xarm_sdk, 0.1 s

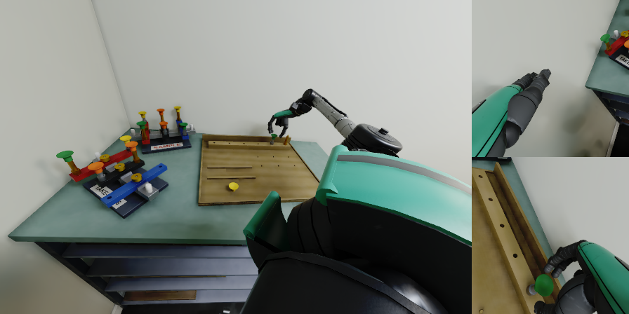R 322 -786 966, 0 0 -100, 98 -20 -1, 42, tips 15 18 124, 23 75 126, 7 75 125, -10 40 66, -22 39 59. L 392 125 1190, 0 1 -100, -100 0 0, 29, tips 55 -104 74, 27 -143 97, 4 -154 102, -18 -145 97, -39 -121 88. Base. Head -55 31. Camera 111 -74 1303, 41 -70 -58, -81 -57 11
right.set_servo_cartesian([321.5, -785.7, 966.1, -179.7, -0.2, 78.3])
right.set_gripper_position(372)
right.move_thumb(14.8, 18.4, 124.4)
right.move_index(23.3, 75.4, 125.7)
right.move_middle(6.6, 75.3, 125.4)
right.move_ring(-10.1, 40.3, 65.7)
right.move_little(-21.7, 39.3, 59.4)
left.set_servo_cartesian([392.2, 125.4, 1189.9, -179.9, 0.6, -89.8])
left.set_gripper_position(260)
left.move_thumb(55.3, -104.0, 74.0)
left.move_index(26.9, -143.4, 96.9)
left.move_middle(4.3, -153.5, 101.9)
left.move_ring(-17.6, -145.0, 97.2)
left.move_little(-39.3, -120.6, 88.3)
base.move(0.0, 0.0, 0.0)
head.move(-55.0, 31.5)

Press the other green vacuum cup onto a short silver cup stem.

right.set_servo_cartesian([304.9, -782.8, 968.0, -181.2, -0.2, 78.3])
right.set_gripper_position(376)
right.move_thumb(14.7, 18.5, 124.4)
right.move_middle(6.6, 75.0, 125.3)
right.move_ring(-10.2, 40.6, 65.4)
right.move_little(-21.5, 39.3, 59.4)
left.set_servo_cartesian([391.8, 125.4, 1190.1, -179.9, 0.5, -89.8])
left.set_gripper_position(261)
left.move_thumb(55.4, -104.0, 74.0)
left.move_index(26.6, -142.7, 97.5)
left.move_middle(4.3, -152.7, 102.7)
left.move_ring(-17.6, -144.7, 96.9)
left.move_little(-40.3, -123.0, 84.8)
base.move(0.0, -0.2, 0.0)
